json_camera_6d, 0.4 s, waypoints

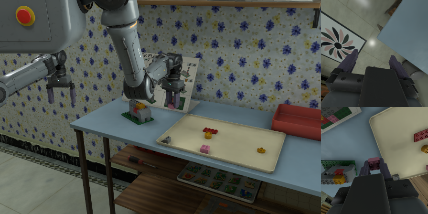R 59 -13 1405, 1 93 38, 77 23 -60, 30. L -460 -30 1388, 1 92 38, 100 2 -8, 94. Base. Camera 626, -1 -92 -38
{"right": {"position": [0.059, -0.013, 1.405], "rotation": [0.643, -0.296, 0.706, 0.766, 0.233, -0.599], "gripper": 0.030}, "left": {"position": [-0.460, -0.030, 1.388], "rotation": [0.081, -0.380, 0.921, 0.997, 0.020, -0.079], "gripper": 0.094}, "base": [0.000, 0.000, 0.000]}

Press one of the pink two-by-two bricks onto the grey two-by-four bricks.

{"right": {"position": [-0.061, -0.055, 1.472], "rotation": [0.753, -0.257, 0.606, 0.658, 0.280, -0.699], "gripper": 0.000}, "left": {"position": [-0.460, -0.030, 1.388], "rotation": [0.081, -0.380, 0.921, 0.997, 0.020, -0.079], "gripper": 0.094}, "base": [0.000, 0.000, 0.000]}
